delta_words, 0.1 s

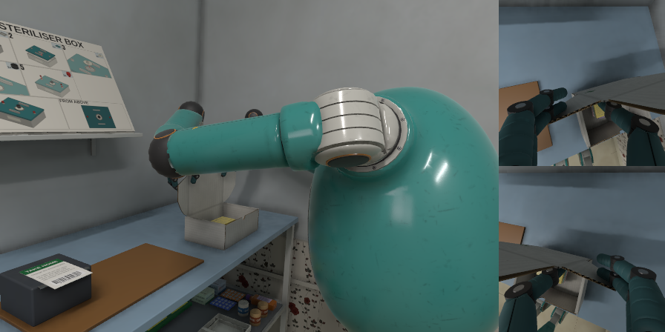R -77 206 1242, -41 91 -12, 19 22 96, 45, tips 0 -32 146, 12 30 147, -12 30 147. L -191 205 1023, -13 91 41, 69 -21 69, 44, tips 0 31 145, 12 -29 146, -12 -30 146. Base. Camera 398, 1 14 99, 100 -5 0

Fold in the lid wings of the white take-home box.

R right 5 up 2 tipnear 4 cw 10 tipright 1 close 1t500500500i500500500m500500500 L right 2 up 2 near 4 tipaway 1 ccw 10 tipright 4 close 1t500499500i500500500 B500500500
